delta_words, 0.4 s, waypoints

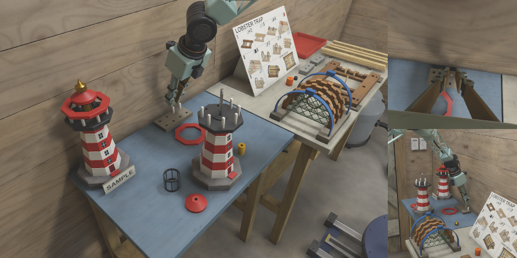R -77 577 872, -29 92 26, 67 0 74, 22. Camera 664, 0 64 77, 100 0 0

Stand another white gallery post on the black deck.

R down 29 near 1 tipaway 0
